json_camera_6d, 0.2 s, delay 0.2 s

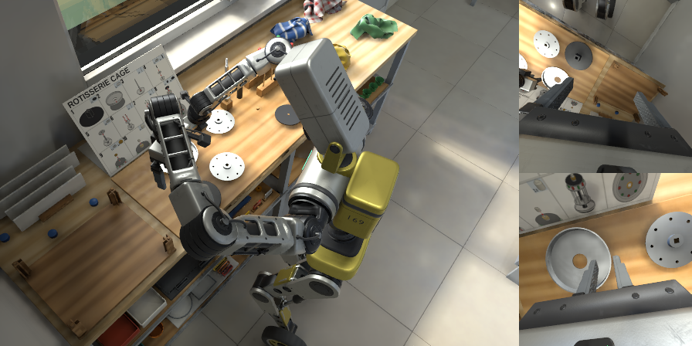R -250 -146 1532, -32 36 88, 64 -60 48, 28. L -215 -15 1077, -7 58 81, -42 72 -55, 110. Base. Camera 1276, 7 -58 -81
{"right": {"position": [-0.250, -0.146, 1.532], "rotation": [-0.700, -0.713, 0.036, 0.639, -0.603, 0.478], "gripper": 0.028}, "left": {"position": [-0.215, -0.015, 1.077], "rotation": [0.906, 0.376, -0.195, -0.419, 0.723, -0.550], "gripper": 0.110}, "base": [0.000, 0.000, 0.000]}

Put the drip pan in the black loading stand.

{"right": {"position": [-0.251, -0.140, 1.548], "rotation": [-0.699, -0.714, 0.035, 0.639, -0.602, 0.478], "gripper": 0.028}, "left": {"position": [-0.215, -0.015, 1.078], "rotation": [0.906, 0.376, -0.195, -0.419, 0.723, -0.550], "gripper": 0.110}, "base": [0.000, 0.000, 0.000]}
